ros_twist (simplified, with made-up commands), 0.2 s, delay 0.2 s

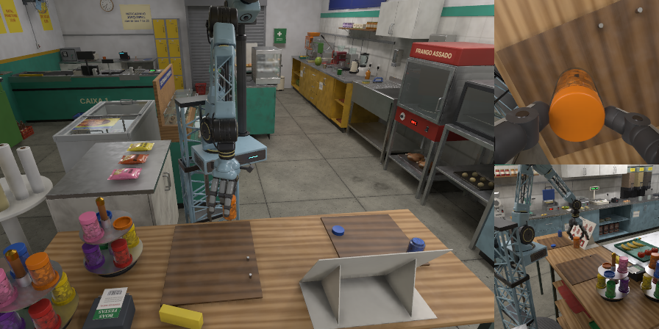R 481 -133 269, 1 1 -100, 69 -72 0, 47, tips 0 -36 176, 30 98 175, 0 34 177, -30 95 176. Base. Camera 1375 -521 899, -79 42 -45, 47 88 0

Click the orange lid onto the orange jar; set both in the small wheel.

twist: {linear: {x: -0.092, y: -0.267, z: 0.059}, angular: {x: 0.00, y: -0.01, z: 0.36}}
gripper: {position: 0.032}
thumb: {thumb_x: 0.000, thumb_y: 0.000, thumb_z: 0.000}
index: {index_x: 0.000, index_y: 0.000, index_z: 0.000}
middle: {middle_x: 0.000, middle_y: 0.000, middle_z: 0.000}
ring: {ring_x: 0.000, ring_y: 0.000, ring_z: 0.000}
cmd_vel: {linear: {x: 0.000, y: 0.000}, angular: {z: 0.00}}
